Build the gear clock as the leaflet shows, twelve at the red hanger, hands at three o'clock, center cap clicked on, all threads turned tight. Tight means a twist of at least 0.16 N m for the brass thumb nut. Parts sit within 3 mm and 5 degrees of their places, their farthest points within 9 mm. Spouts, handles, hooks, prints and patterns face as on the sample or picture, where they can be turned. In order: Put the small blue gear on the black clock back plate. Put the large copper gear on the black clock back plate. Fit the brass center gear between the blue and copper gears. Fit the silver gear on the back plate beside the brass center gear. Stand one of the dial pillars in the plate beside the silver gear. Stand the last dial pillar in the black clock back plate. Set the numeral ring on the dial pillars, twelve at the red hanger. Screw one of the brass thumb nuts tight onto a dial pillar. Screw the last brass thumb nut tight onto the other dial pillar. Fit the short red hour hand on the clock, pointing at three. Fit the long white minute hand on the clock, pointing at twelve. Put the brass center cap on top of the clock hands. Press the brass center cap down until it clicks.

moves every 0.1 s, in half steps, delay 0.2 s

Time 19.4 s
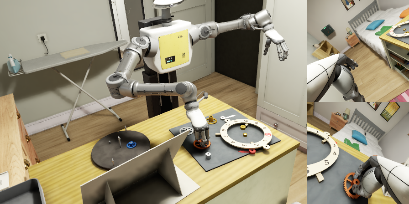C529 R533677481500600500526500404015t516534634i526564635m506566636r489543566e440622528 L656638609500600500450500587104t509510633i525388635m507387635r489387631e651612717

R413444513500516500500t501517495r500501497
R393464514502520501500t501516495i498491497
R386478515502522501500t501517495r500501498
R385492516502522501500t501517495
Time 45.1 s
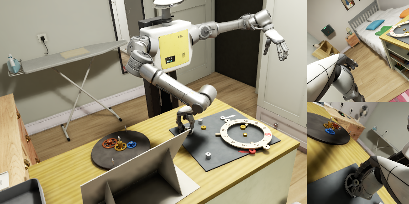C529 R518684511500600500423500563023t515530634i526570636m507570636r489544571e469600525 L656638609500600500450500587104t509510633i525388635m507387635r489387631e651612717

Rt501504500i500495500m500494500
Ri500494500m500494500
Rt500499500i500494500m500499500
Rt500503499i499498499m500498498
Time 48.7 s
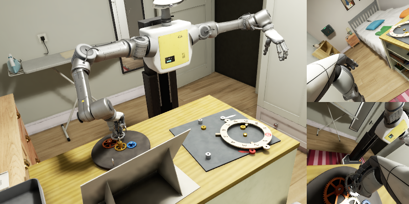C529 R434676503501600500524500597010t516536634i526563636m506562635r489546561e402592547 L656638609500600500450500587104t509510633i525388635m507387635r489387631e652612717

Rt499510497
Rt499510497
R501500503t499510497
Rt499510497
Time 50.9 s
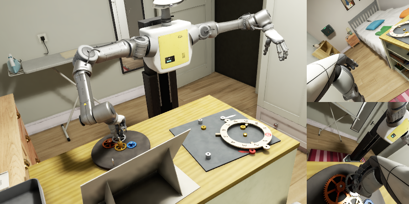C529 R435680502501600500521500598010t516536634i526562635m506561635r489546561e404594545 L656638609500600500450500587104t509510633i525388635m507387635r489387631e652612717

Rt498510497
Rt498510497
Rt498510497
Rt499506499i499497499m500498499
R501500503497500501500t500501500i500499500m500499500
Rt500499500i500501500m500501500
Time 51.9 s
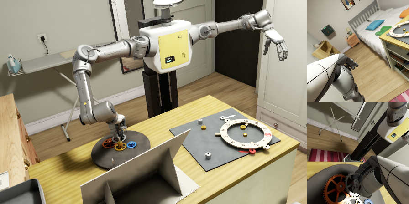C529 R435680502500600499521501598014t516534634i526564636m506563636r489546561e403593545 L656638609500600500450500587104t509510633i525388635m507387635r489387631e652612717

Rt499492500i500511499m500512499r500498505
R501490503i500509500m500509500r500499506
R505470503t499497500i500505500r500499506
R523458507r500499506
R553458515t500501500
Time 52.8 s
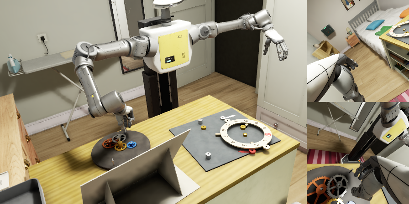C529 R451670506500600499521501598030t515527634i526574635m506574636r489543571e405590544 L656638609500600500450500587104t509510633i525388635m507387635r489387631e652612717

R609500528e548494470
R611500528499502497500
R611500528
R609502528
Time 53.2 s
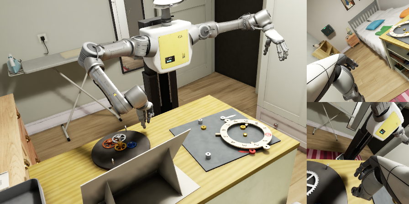C529 R475670512499600499522501598030t515528634i526574635m506574636r489544571e415589538 L656638609500600500450500587104t509510633i525388635m507387635r489387631e652612717

R609502528501502498500
R612502527e573504469
R612502527e579500472
R611502528498502499500
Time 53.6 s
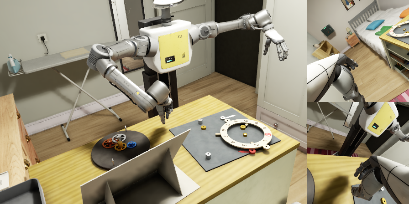C529 R501670518499600500523501597030t515528634i526574635m506574636r489544571e429591532 L656638609500600500450500587104t509510633i525388635m507387635r489387631e652612717

R609502528
R609502528499502497500
R604510525
R594522522
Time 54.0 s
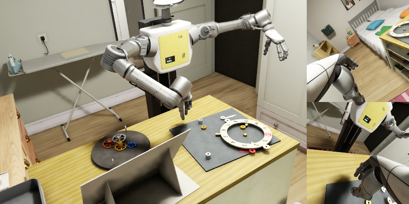C529 R522670523499600499524501597030t515528634i526574635m506574636r489544571e446593527 L656638609500600500450500587104t509510633i525388635m507387635r489387631e651612717

R570534517
R538542510
R512538504
R500520500
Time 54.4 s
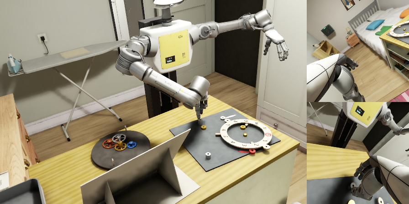C529 R538676526499600499525501597030t515528634i526574635m506574636r489544571e460598525 L656638609500600500450500587104t509510633i525388635m507387635r489387631e651612717

hold
hold
hold
R497502501
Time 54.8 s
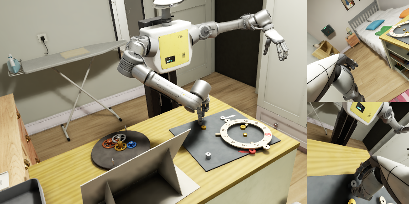C529 R538679526500600499525501597030t515528634i526574635m506574636r489544571e460599525 L656638609500600500450500587104t509510633i525388635m507387635r489387631e651612717

hold
R493502501
hold
R496502500
hold
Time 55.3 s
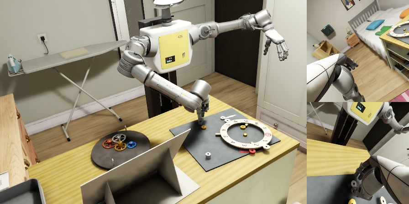C529 R538679526500600499525501597030t515528634i526574635m506574636r489544571e460599525 L656638609500600500450500587104t509510633i525388635m507387635r489387631e651612717

hold
R497516501502500501500t500501500i500499500m500498500
R497528501t501504500i500495500m500495500
R498528499m500494500
R498516499t501504500i500495500m500494500
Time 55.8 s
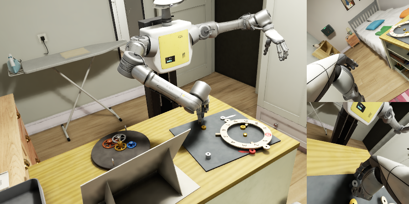C529 R538682526500600500525500597027t515529634i526572635m506572636r489544571e460601524 L656638609500600500450500587104t509510633i525388635m507387635r489387631e651612717

R497508501t501503500i499495500m500494500
Rt500503500i500495500m500494499
Rt500503500i500495500m500494499
Rt500499500i500495500m500500499
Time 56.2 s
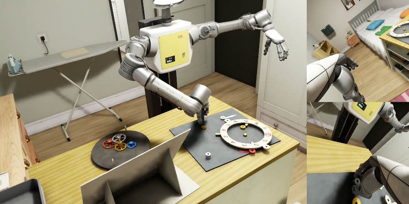C529 R538684526500600500525500597016t516533634i526566635m506565636r489544571e461603524 L656638609500600500450500587104t509510633i525388635m507387635r489387631e651612717

Ri500495500
Rt500504499i499499499m500498499
Rt501512497i499497498m500494498r500500498
Rt501513497r500500497
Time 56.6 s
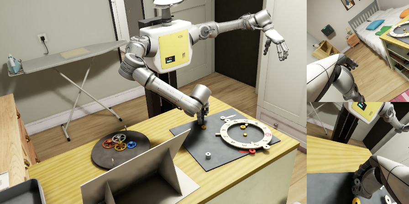C529 R538684526500600500525500597015t515531634i526562636m506564635r489544571e461603524 L656638609500600500450500587104t509510633i525388635m507387635r489387631e651612717

R497498501t501510498r500500497
R495478502501502498500t501510498i499496499m500494498r500500497e495476502
R488456501t501512497i499495499m500493498r500500497e480464504
R469438500499508497500t501512497r500500497e457458505
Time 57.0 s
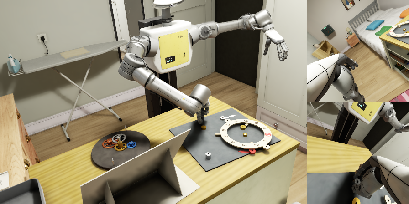C529 R537682526500600500525500597013t516534634i526563635m507564635r489544568e460601525 L656638609500600500450500587104t509510633i525388635m507387635r489387631e651612717

R445434497500514500500t501511497i499495498m499493497r500501497e432452511
R420440494500520500500t501512496i499494498m499492496r500501497
R402456494502524501500t501514496r500501497
R394470492503526499500t501516495i499493498m500491496r500501497
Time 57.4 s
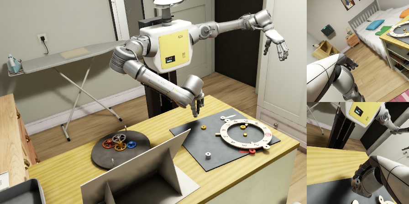C529 R527669525501600499534501594012t516534634i526562635m506563635r489544564e446592527 L656638609500600500450500587104t509510633i525388635m507387635r489387631e651612717

R392482493503526499500t501516495
R392490493502526501500t501516495r500501498
R392494493502526501500t501516495i498493497r500501499
R392498493500526500500t501516495
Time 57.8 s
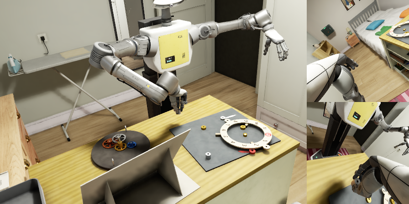C529 R505664524501600500551499586011t516535634i526562635m507563635r489546561e422588535 L656638609500600500450500587104t509510633i525388635m507387635r489387631e651612717

R390500492499526502500t501516495
R390502492501524503500t501516495
R392502493502524501500t501516495
R392504493502526501500t500513496i498494498m500492496
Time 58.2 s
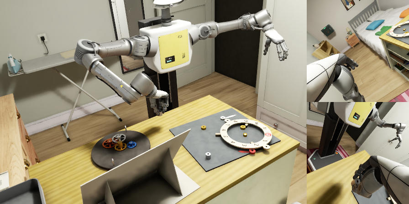C529 R482663522501600499567500574011t516535634i526562635m507563635r489546560e403586547 L656638609500600500450500587104t509510633i525388635m507387635r489387631e651612717

R392504493500526500500t500511497i499495499m500493497
R392504493500526500500t500513496i499494498
R395508495500524500500t501514496m499492497
R406518496501520503500t501515495i498493497m499491496
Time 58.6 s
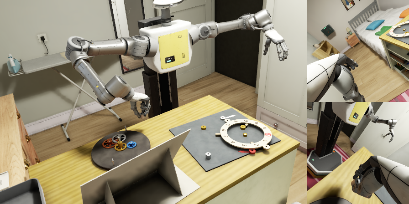C529 R459664520502600500580499560012t516534634i526562635m507563635r489546560e389584562 L656638609500600500450500587104t509510633i525388635m507387635r489387631e652612717

R422528495501514503500t501515496
R451536496499508502500t500511497i498496499m500494497
R476538499t500511497
R492524503t500511497
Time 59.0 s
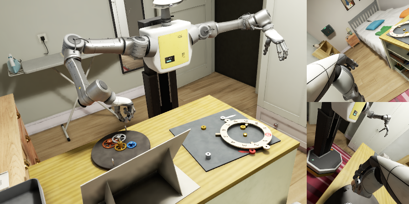C529 R442669519501600500586499551012t516534634i526562635m507562635r489546560e384584569 L656638609500600500450500587104t509510633i525388635m507387635r489387631e652612717

R499508502500500500500t500511497i499495498
Rt500511497
Rt500511497m500493497
Rt500511497
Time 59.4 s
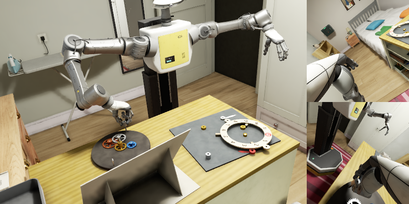C529 R442672519501600500586499551012t516534634i525563635m507563635r489546560e384585568 L656638609500600500450500587104t509510633i525388635m507387635r489387631e652612717

Rt500511497
R501500503t500512497m499493497
R503500504t500512497
Rt500512496
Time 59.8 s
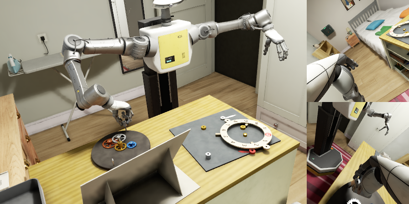C529 R442672519501600500586499551012t516534634i526562635m507563635r489546560e384585568 L656638609500600500450500587104t509510633i525388635m507387635r489387631e652612717

Rt500512496
Rt500512496
Rt500512497
R500502500t500512497
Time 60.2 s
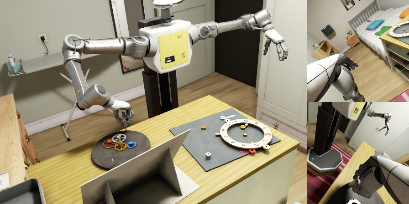C529 R442671519501600500586499551012t516534634i526563635m506563635r489546560e384585568 L656638609500600500450500587104t509510633i525388635m507387635r489387631e652612717

R501502498499500502500t499510498
R501504498t499510497
R500508500t499511497
R499512502t499511497i499496499
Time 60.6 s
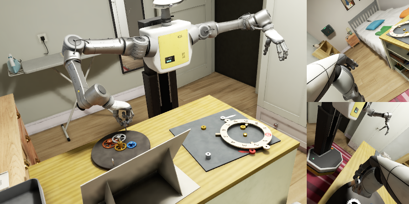C529 R442672518500600500586500551012t516534634i526563635m506562635r489546560e384585568 L656638609500600500450500587104t509510633i525388635m507387635r489387631e652612717

R499512502t499511497
R499512502t499511497
R501512503t499511497
R501512503t499511497
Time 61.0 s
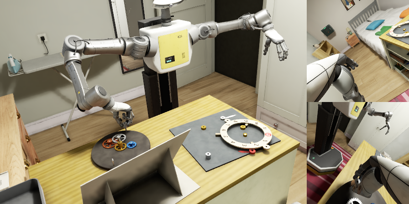C529 R442674518500600500586500551012t516534634i526563635m506562635r489546560e385585567 L656638609500600500450500587104t509510633i525388635m507387635r489387631e652612717

R499512502t499511497
R499514502t499511497
R499514502t499511497
R499512502t499511497
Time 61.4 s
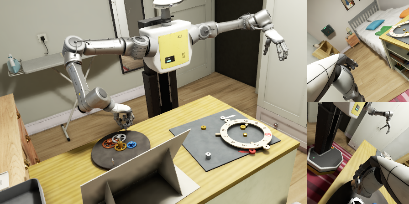C529 R442677518500600500586500551012t516534634i526563635m506562635r489546560e385586566 L656638609500600500450500587104t509510633i525388635m507387635r489387631e652612717

R499512502t499511497
R502512501t498511497
R502512501t498511497
R499512502t498511497
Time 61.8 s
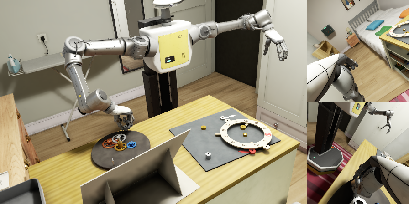C529 R442679519500600500586500551012t516534634i526563635m506562635r489546560e386587565 L656638609500600500450500587104t509510633i525388635m507387635r489387631e652612717

R499514502t498513496i499495498m500492496
R500514500t498511497i500496499m500493497e504496496
R500512500t498511497e504496496
R501508503t498511497e504496497
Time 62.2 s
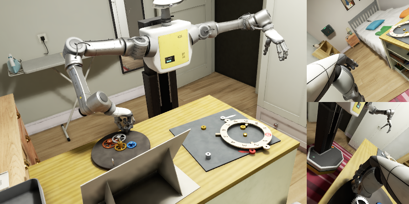C529 R442682518500600500586500551012t516534634i526562635m506562635r489546560e386587564 L656638609500600500450500587104t509510633i525388635m507387635r489387631e652612717

R499500502t498513496i499495498m500493496e499498502
Rt498514495
Rt498514495
Rt498513496m499492496
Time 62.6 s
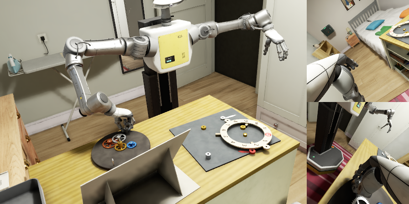C529 R442682518500600500586500551012t516534634i527562635m507562635r489546560e386587564 L656638609500600500450500587104t509510633i525388635m507387635r489387631e652612717

Rt498513496
Rt498513496
Rt499509498i499497499m500494498
Rt500503500i500499500m500499500
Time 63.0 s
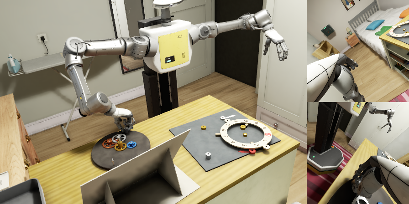C529 R442682518500600500586500551011t516535634i527562635m506562634r489546560e386587564 L656638609500600500450500587104t509510633i525388635m507387635r489387631e652612717

R501500503t500499500i500501500m500501500
hold
Ri500501500m500501500
R499500502t500499500i500501500m500501500
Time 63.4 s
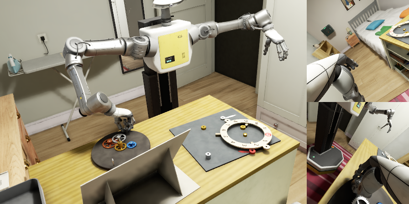C529 R442682519500600500586500551014t516533634i527564635m506563635r489546560e386587564 L656638609500600500450500587104t509510633i525388635m507387635r489387631e652612717

Rt500497500i500504500m500504500
Rt499493500i500509500m501509500r500499504
R499496502t499494500i499508500r500499506
R499476502t500497500r500499506
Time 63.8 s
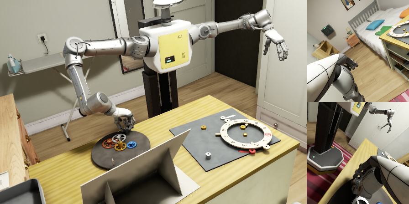C529 R442682518500600500586500551021t515530634i527568635m506567635r489546561e386587564 L656638609500600500450500587104t509510633i525388635m507387635r489387631e652612717

R501452503t500501500i499502500m500502500r500499506
R502432501r500499505
R505428498500496500500r500499504
R521440490500488500500r500499502
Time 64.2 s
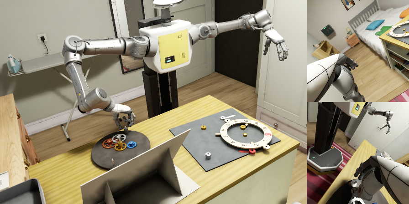C529 R442672518500600499586500550029t515528634i526573635m507573635r489544569e384584568 L656638609500600500450500587104t509510633i525388635m507387635r489387631e652612717

R534460481502478501500
R541478476502468501500
R538490477500464500500
R534494481500462500500
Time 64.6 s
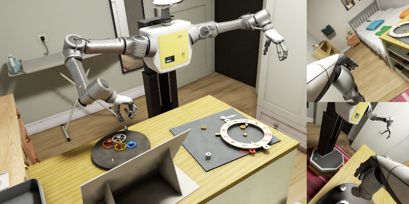C529 R448662515500600500578500563029t515528634i526573635m507573635r489543571e388584562 L656638609500600500450500587104t509510633i525388635m507387635r489387631e652612717

R530496484499462502500
R530498484499462502500
R530500484500462500500
R530502484500460500500e552502454
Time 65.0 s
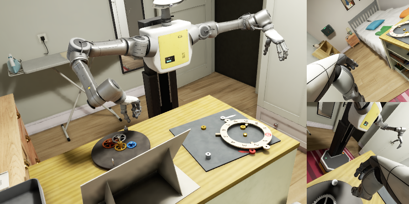C529 R455661510500600499557500582029t515528634i526573635m507573635r489543571e397586552 L656638609500600500450500587104t509510633i525388635m507387635r489387631e652612717

R529502483499460502500
R531500482499462502500
R529502483500462500500
R529502483500462500500
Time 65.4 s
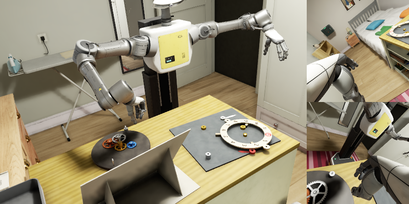C529 R461661506500600500531500595029t515528634i526573635m507573635r489543571e407588544 L656638609500600500450500587104t509510633i525388635m507387635r489387631e652612717

R529500483499462502500
R530500484499462502500
R529502486500462500500
R529502483500462500500
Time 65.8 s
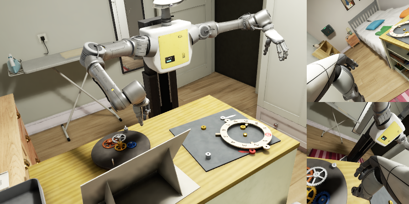C529 R468661502500600500503500600029t515528634i526573635m507573635r489543571e418589537 L656638609500600500450500587104t509510633i525388635m507387635r489387631e652612717

R529500483497462501500
R530500484497462501500e555492480
R530500484500460500500
R529502483500460500500
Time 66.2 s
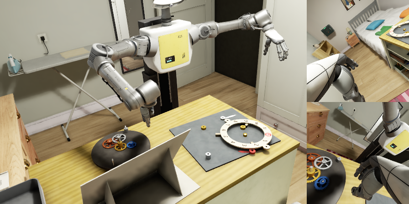C529 R474661498500600500475501597029t515528634i526573635m507573635r489543571e428589532 L656638609500600500450500587104t509510633i525388635m507387635r489387631e651612717

R529502483499462502500
R528502485499462502500
R528500485498462499500
R529500483498462499500
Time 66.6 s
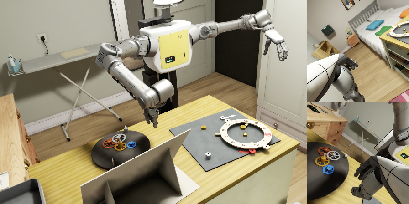C529 R481662494500600500448500586029t515528634i526573635m507573635r489543571e439589529 L656638609500600500450500587104t509510633i525388635m507387635r489387631e651612717

R529500483499462502500e555482494
R529502483499462502500e557472497
R529500483498462499500
R528500485500462500500
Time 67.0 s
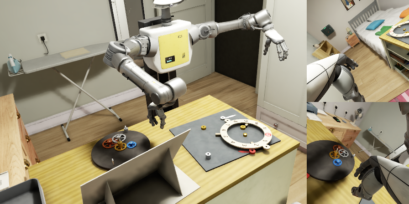C529 R487661490500600500427500568029t515528634i526573635m507573635r489543571e449586527 L656638609500600500450500587104t509510633i525388635m507387635r489387631e651612717

R528500485500460500500
R529502483498460499500
R527502482497462501500
R529502483499462502500
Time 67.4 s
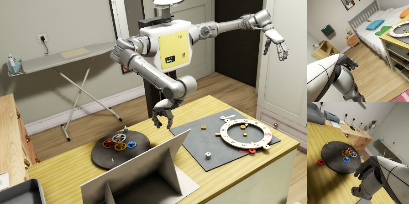C529 R493661487500600500410500544029t515528634i526573635m507573635r489543571e456585527 L656638609500600500450500587104t509510633i525388635m507387635r489387631e651612717

R529500483500462500500
R529500483498462499500
R526500484498462499500
R526502484498460499500
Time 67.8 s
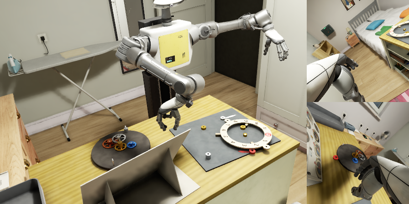C529 R500661483500600500402500517029t515528634i526573635m507573635r489543571e462584527 L656638609500600500450500587104t509510633i525388635m507387635r489387631e651612717

R527502482500460500500
R529500483500462500500
R529500483498462499500
R527502482498462499500
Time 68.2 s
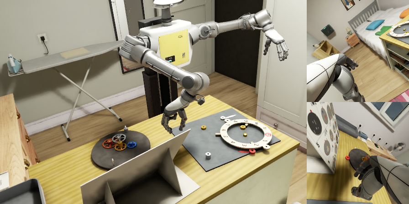C529 R506661479500600500401500488029t515528634i526573635m507573635r489543571e466582528 L656638609500600500450500587104t509510633i525388635m507387635r489387631e651612717

R526502484498462499500
R526502484498462499500
R527500482500460500500
R527500482500460500500
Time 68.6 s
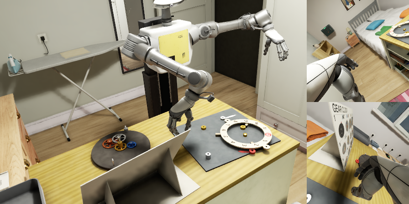C529 R512661475500600500408500461029t515528634i526573635m507573635r489543571e468581528 L656638609500600500450500587104t509510633i525388635m507387635r489387631e651612717

R529502483498462499500
R528502485498462499500
R526502484498462499500
R524504483500462500500
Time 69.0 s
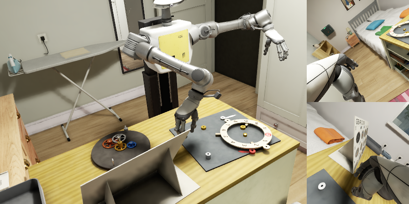C529 R519661471500600500423500436029t515528634i526573635m507573635r489543571e469580528 L656638609500600500450500587104t509510633i525388635m507387635r489387631e651612717

R527506482500462500500
R527506482498462499500
R527506482499462497500
R527508482499460497500
